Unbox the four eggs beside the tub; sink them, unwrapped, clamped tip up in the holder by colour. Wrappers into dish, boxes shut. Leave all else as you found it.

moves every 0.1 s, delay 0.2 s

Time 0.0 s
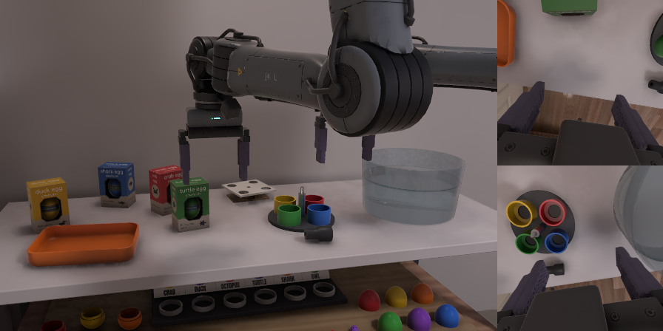C515 R552563487500600500598500522094e625513434 L486564453500600500598500522094e535515377

hold
B503504500
B510515500
B518527499
B522532499
B520528500
B512516500
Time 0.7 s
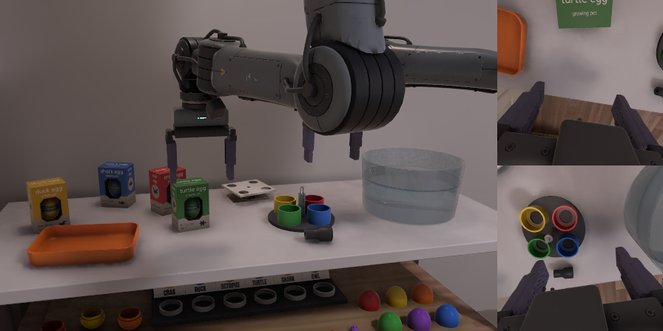C515 R543563491500600500598500522094e618514437 L477564456500600500598500521094e528515379

hold
hold
hold
hold
hold
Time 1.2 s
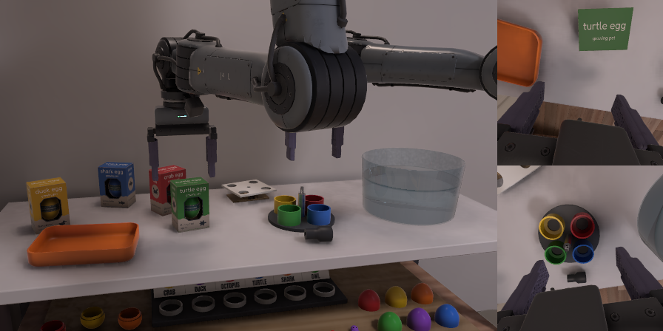C515 R537563494500600500598500522094e609513440 L471564459500600500598500521094e519515383

hold
R502499502503495502470 L500497501501495502469
R504497505506490505500 L500493502502489504500
R507496508510484508500 L501490503504483505500
R508495511513479510500 L502487505505478505500
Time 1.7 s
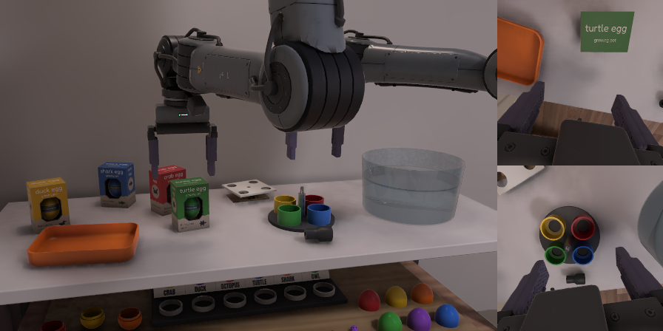C515 R537562495498600503596501527094e610514440 L470562460498600501596502527094e519515382

R508493512514476511500 L502487507505474504500
R507492512514476512500 L501489508505473503500
R505491513515477513500 L501491509506472502500
R505491513516478514500 L502493510506472501500
R504490513518481515500 L501496511505472500500
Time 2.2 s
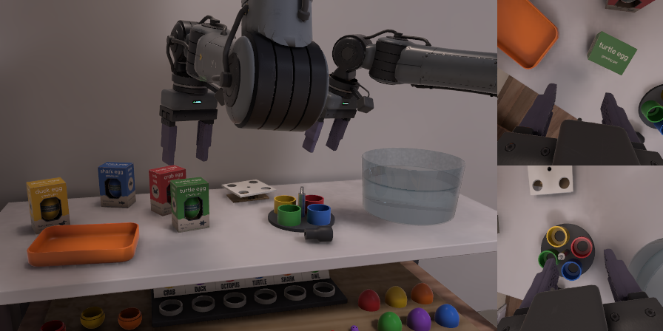C515 R540559500476595520579508561064e623517432 L471557463489599506578505562063e508514375

R503489513519483516500 L499498512505472499500
R503488513521485516500 L499500514505472498500
R503487512523487515500 L499502516505472498500
R503487511526489512500 L498504516505473497500
R503487511528491508500e525496492 L497506517504473496500
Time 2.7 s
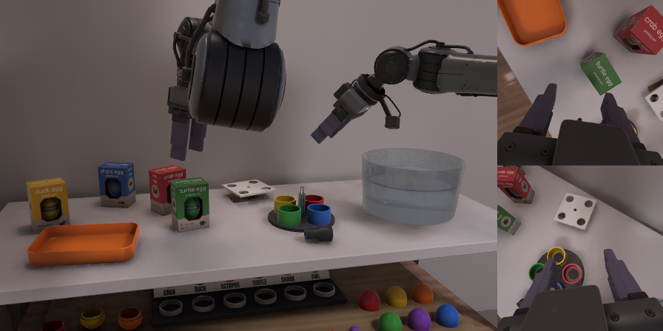C515 R542553507442573535551500586064e635517423 L471555469485598509535497594063e498514377

R505489512529495503500 L498509518503472495500
R505489512530497499500 L497511517500473494500
R505490511529500494500 L498512513495476491500
R506490512529502490500 L500512509491479489500
R505491511527504487500 L502509505491485490500
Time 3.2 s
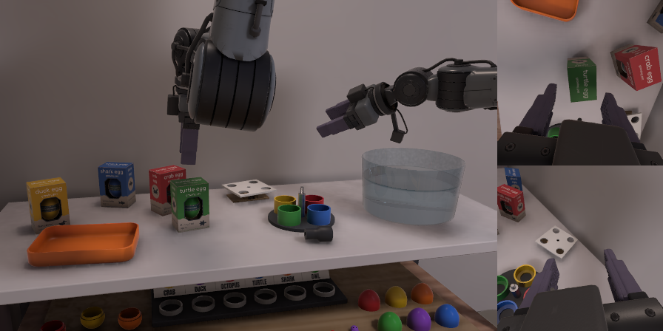C515 R545546514429540557539454580064e648515419 L470560479490599505478493597063e496516389

R506492510525506484500 L502506503493491493500
R505492509523507482500 L501503501496496497500
R505493510520507481500
R505494508515506484500
R504496505510504488500
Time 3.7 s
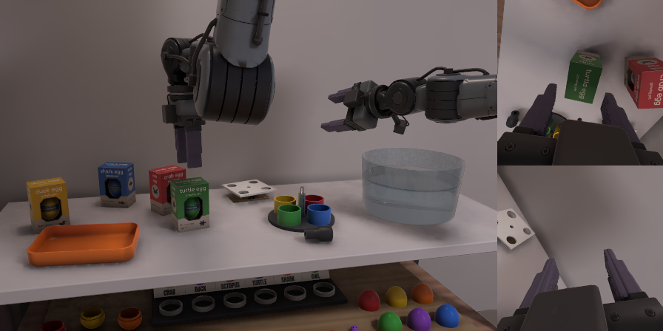C515 R548542520444525579524414545064e645515416 L470563481503600492458508591063e496516402

R502498503506502493500
R500499501502501498500
R500500500
hold
L500501500
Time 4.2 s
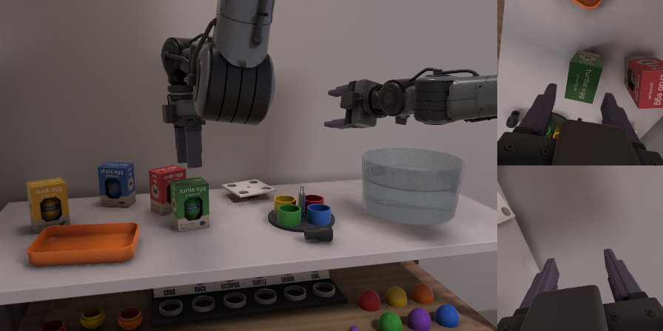C515 R549540522452522585513406532064e642516416 L470563481503600492459508591063e496516402

L499507499
L499514499500500499497
L500518499
L501519500500499500500
L500517500
L500513500
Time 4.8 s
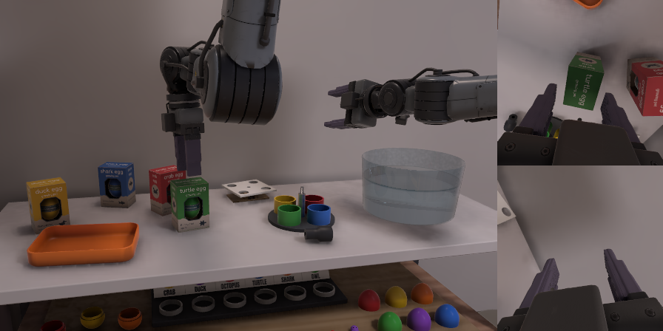C515 R550540522452522585513406532064e642516416 L470568481504600492459509591063e499517403

L500507500500500500497
hold
L500500500500500500497
hold
L500500500500500500497
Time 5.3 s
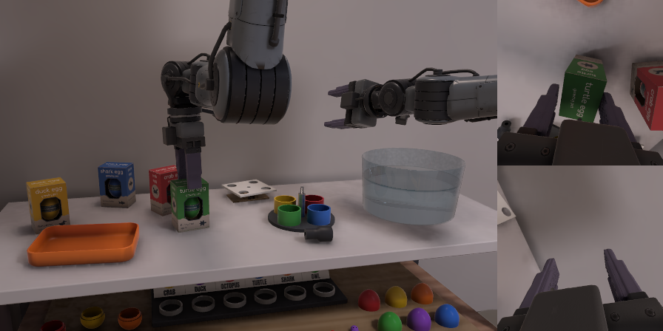C515 R550540522452522585513406532064e642516416 L470574481504600492458509590057e502517404

hold
L500500500500500500497
hold
hold
hold
